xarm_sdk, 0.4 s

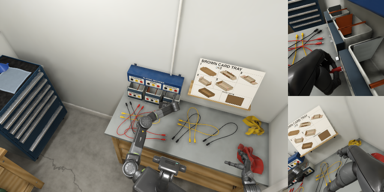R 425 -264 374, 31 85 -42, 94 -34 0, 96, tips 15 -12 123, 21 106 124, 4 106 125, -13 107 122, -28 104 102. L 707 351 40, 43 7 -90, 31 -95 7, 0, tips 17 -36 106, 19 -57 107, 7 -45 62, -10 -43 56, -22 -42 51. Base. Camera -238 -90 1602, 48 34 -81, 56 -83 -1
right.set_servo_cartesian([425.2, -263.9, 374.1, -179.7, -65.0, 69.7])
right.set_gripper_position(850)
right.move_thumb(15.0, -12.1, 123.1)
right.move_index(21.1, 105.7, 124.2)
right.move_middle(4.0, 106.3, 125.3)
right.move_ring(-12.5, 106.7, 121.6)
right.move_little(-28.1, 104.4, 102.2)
left.set_servo_cartesian([707.0, 351.2, 40.1, 175.3, -25.2, 20.2])
left.set_gripper_position(0)
left.move_thumb(16.8, -36.0, 105.7)
left.move_index(18.5, -56.7, 107.5)
left.move_middle(6.6, -45.1, 62.3)
left.move_ring(-9.9, -42.7, 55.7)
left.move_little(-21.9, -41.7, 50.8)
base.move(0.0, 0.0, 0.0)

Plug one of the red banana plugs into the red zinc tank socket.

right.set_servo_cartesian([424.2, -264.0, 374.3, -179.6, -65.0, 69.6])
right.move_thumb(14.9, -12.0, 123.1)
left.set_servo_cartesian([721.3, 355.7, 42.3, 175.2, -25.6, 20.1])
left.move_thumb(21.8, -58.1, 90.9)
left.move_index(23.3, -35.5, 92.0)
left.move_middle(6.6, -45.2, 62.2)
left.move_ring(-10.3, -43.2, 55.9)
left.move_little(-21.5, -41.7, 50.9)
